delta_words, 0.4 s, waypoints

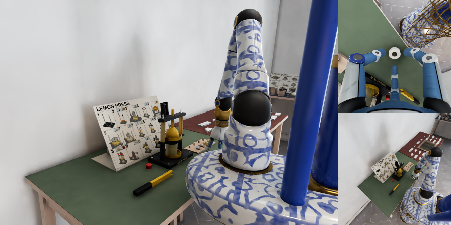R 237 442 956, 0 100 1, -30 0 -96, 48, tips 0 -32 146, 28 16 147, -27 16 146. Base. Camera 493, 1 24 97, 100 -2 0

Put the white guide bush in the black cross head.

R left 1 down 12 away 2 tipaway 0 close 8t500504500i495497500m504498500 B500500500
